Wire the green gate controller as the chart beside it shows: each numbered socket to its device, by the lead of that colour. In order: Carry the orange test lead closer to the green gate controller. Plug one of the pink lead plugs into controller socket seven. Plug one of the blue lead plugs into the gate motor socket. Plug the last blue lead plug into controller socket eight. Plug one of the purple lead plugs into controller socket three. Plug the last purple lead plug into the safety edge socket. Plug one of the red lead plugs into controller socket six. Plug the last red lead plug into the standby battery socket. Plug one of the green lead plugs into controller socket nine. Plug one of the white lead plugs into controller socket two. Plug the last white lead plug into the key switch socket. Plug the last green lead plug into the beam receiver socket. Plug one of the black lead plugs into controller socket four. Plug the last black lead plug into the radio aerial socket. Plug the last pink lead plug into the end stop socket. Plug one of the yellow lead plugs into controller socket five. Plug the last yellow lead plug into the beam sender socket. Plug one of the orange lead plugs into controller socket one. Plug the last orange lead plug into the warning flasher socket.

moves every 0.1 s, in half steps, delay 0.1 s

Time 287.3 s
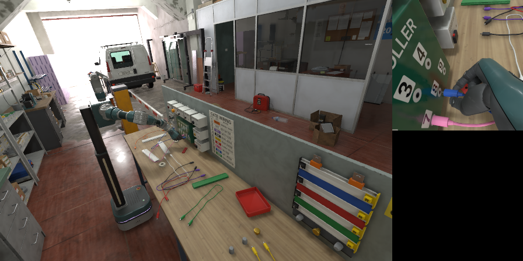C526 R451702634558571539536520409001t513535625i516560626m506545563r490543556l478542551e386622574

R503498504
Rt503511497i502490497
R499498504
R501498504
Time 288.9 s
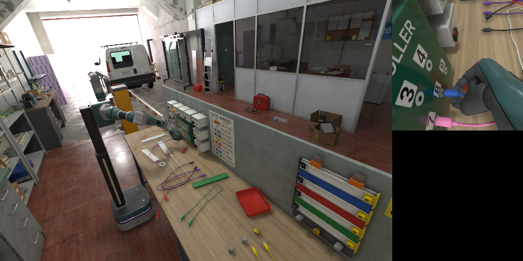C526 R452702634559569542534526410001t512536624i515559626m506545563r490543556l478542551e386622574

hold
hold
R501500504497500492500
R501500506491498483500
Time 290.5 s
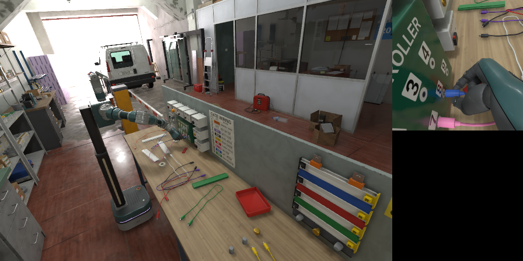C526 R453702635563571532531516406000t510538624i516560626m506545563r490543556l478542551e389624579

R505496507
hold
hold
hold
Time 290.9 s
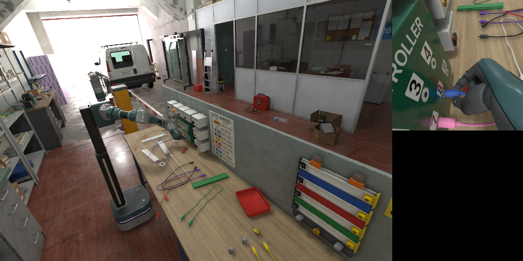C526 R453702635562572532530515406000t509538624i515560626m506545563r490543556l478542551e389622581

R501498506t508521492i504476490r500500501
Rt507509497i502487495m500499505r500499502l501498502
Rt506495500i499500498m500499509r500499505l500499504
R497496507500496500500t505489501i495505499m500500508r500498505l500498505
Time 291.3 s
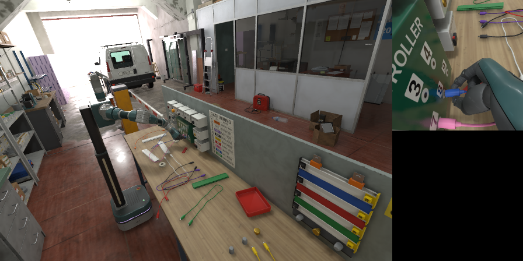C526 R453702635562572532530515406000t509539623i519560626m506544566r490543557l479540552e389622581

R494498501499490506500t506490501i498506500m500500506
R488500492498482513500t503492500i498505500r500500502l500500502
R486500488499478514500t501497500i499502500r500500502l501500502
R485500486497478517500t499500500i499500500m500500501r500500502
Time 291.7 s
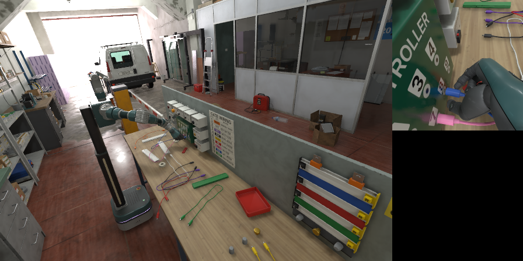C526 R452702635555575536538517409013t516527624i515566625m506544573r490541562l478540557e388621578

R488502490497478517500i500499500r500500502l501500502
R491504494497478515500r500500502l500500502
R491514497497486509500t500501500
R492522503r500499501
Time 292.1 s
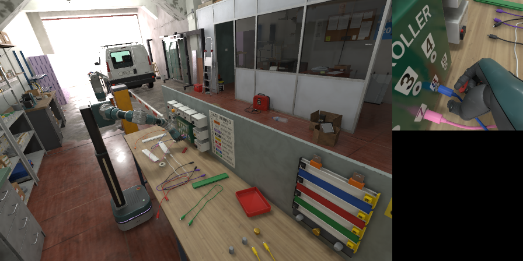C526 R450703633540581542549519415012t515528624i515566625m506544574r490541565l479539559e385619572

R495518505r500499501
R496506503
hold
hold
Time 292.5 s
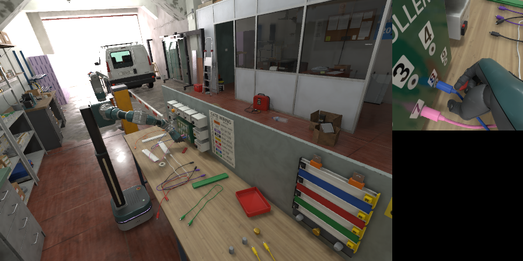C526 R449707633540582542550519415011t515528624i515566625m506544574r490540566l478539560e386621573

hold
Rt500502500i500498500
Rt500504500i500496500
Rt500504500i500496500
Rt500504500i500495500
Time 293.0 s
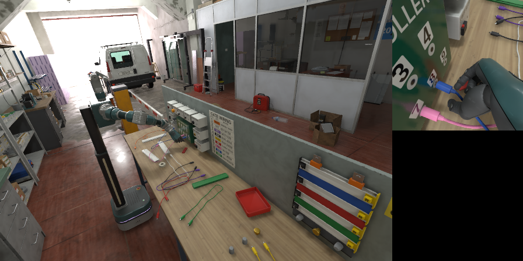C526 R449706633540582542550519415009t515530624i515564625m506544574r490540566l478539560e386621573

Rt500504500i500495500
Rt500504500i501495500
Rt500504500i501495500
Rt500504500i501495500
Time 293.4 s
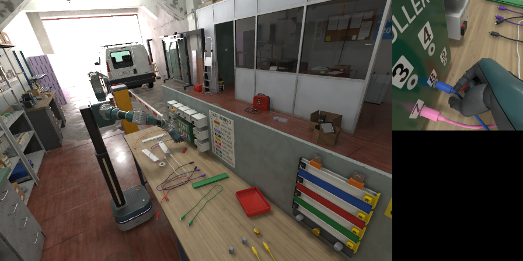C526 R449706633540582542550519415001t515535624i516558625m506544574r490540566l478539560e386621573

Rt500504500i500495500
Rt500504500i500495500
R496498501t500504500i501495499
R495494497500500502500t500505500i501494498
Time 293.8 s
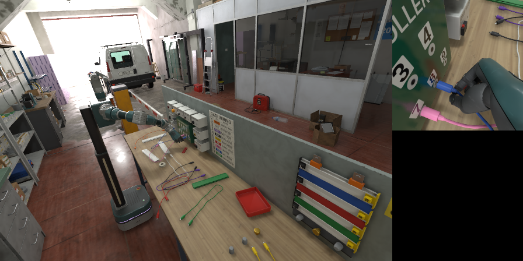C526 R449706633540582542550519415000t515539624i516553626m506544574r490540566l478539560e386621573

R495490495500502502500t500506500i500498500
R495490497t500508499
R498492500i500498500
R502496502t500507497i501491497m500500499r500500499l501500499
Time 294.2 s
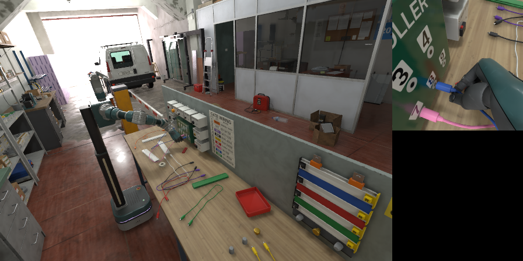C526 R449705633539582542549520415000t515541626i516553626m506544574r490540566l478539560e385620572

R507496503t501510495i503486495m500500497r500500497l501500497
R507498507t501510496i502487496
R508500511t501513495i502487495m500500497r500500497l501500497
R508500511t502516495i502486494m500500497r500500497l501500498
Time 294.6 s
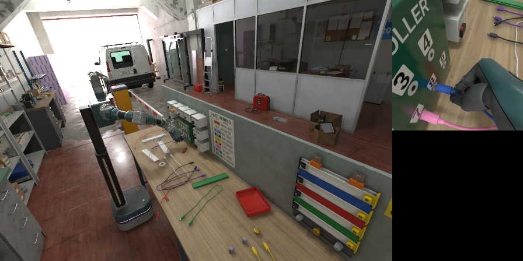C526 R450705633539582542548520415000t514540625i518550625m506544572r490540563l479539557e385620572

R508500509t503517494i503484493m500500497l500500498
R507498507t503518493i503482492m500500497r500500497l500500498
R506498509t503520492i503480491m500500497l500500498
Rt504519493m500500497r500501497l500501498
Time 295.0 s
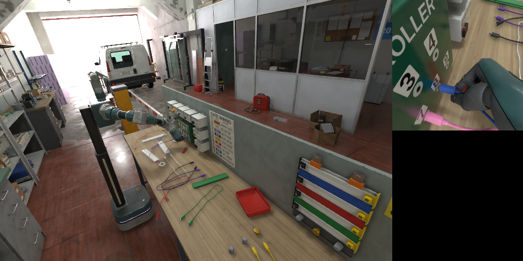C526 R451705633539582541548520415000t513542624i517551625m506544568r490540560l479539555e386620574

R504496509m500500497l500501498
Rm500500497
Rm500501498r499501498l500501499
Rm500501498l500501499
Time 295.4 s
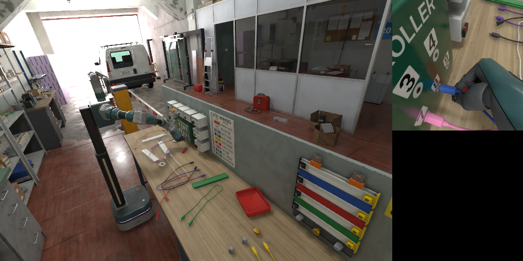C526 R452706633539582541548520415000t511544624i518551626m506544564r490541558l479540552e386620574

R504496511r500501499
R509496517500496498500r500502499l500501499
R514494522
R514496522
